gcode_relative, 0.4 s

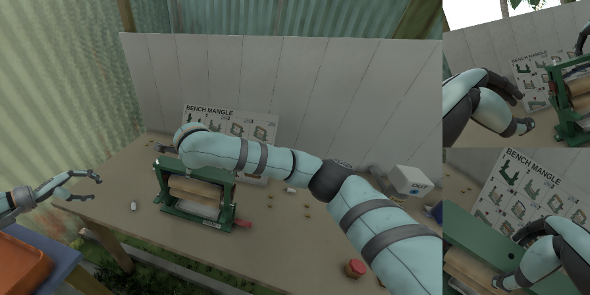R 524 48 224, 12 29 -95, 93 -37 0, 58, tips 13 4 105, 18 75 106, 4 75 105. L 482 329 199, 22 -70 -68, -83 23 -50, 31, tips 13 -18 104, 18 -61 105, 3 -61 105. Base. Camera 133 -5 578, 81 -7 -58, -8 -100 1

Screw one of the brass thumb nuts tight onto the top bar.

T1 G91 G1 X-1.3 Y-3.9 Z10.1 A-0.3 B0.1 C0.0 S57.3
T1 M100 (thumb) 0.0 1.0 0.1
T1 M100 (index) 0.0 -1.4 0.0
T1 M100 (middle) 0.0 -1.5 0.0
T2 G91 G1 X0.0 Y0.0 Z0.0 A0.0 B0.0 C0.0 S30.9
